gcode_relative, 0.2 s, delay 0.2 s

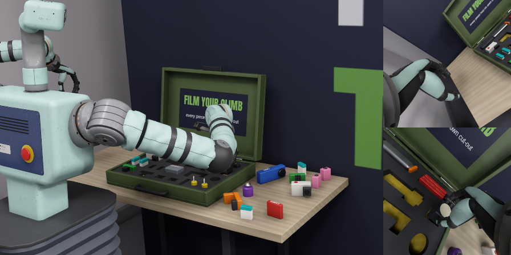R 580 -231 81, -11 12 -99, 99 1 -11, 35, tips 12 15 104, 17 62 105, 3 63 105. L 415 312 311, 0 0 -100, -100 0 0, 44, tips 13 -11 105, 18 -68 106, 3 -68 106. Base. Camera -1005 -1298 780, 76 58 -29, 59 -81 -6

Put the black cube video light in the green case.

T1 G91 G1 X-2.5 Y1.9 Z-5.6 A-3.0 B-3.2 C0.1 S19.8
T2 G91 G1 X0.0 Y0.0 Z0.0 A0.0 B0.0 C0.0 S44.4
